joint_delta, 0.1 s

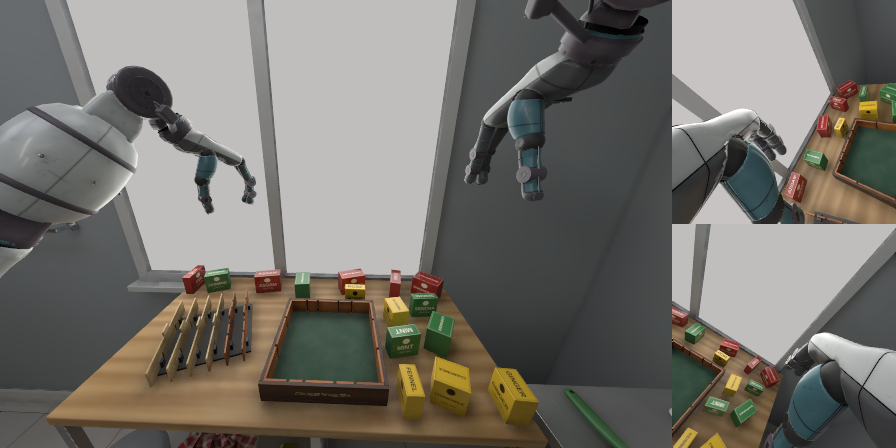R joints 19 133 35 114 -68 63 -132, 609 -252 1387, 0 0 -100, 100 0 0, 119, tips 21 -14 152, 30 130 154, 6 130 155. L joints 107 48 -39 93 81 -95 3, 762 289 1309, 3 -1 -100, -82 58 -3, 80, tips 21 -8 153, 30 -108 155, 6 -109 154. Torso joints 447. Base. Head 2 20. Camera 225 4 1444, 94 4 -34, 4 -100 0

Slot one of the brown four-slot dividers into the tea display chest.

R500501500500500501500500t500500500 L444503525470581519328481t500489500i500510500m500511500 B500500500
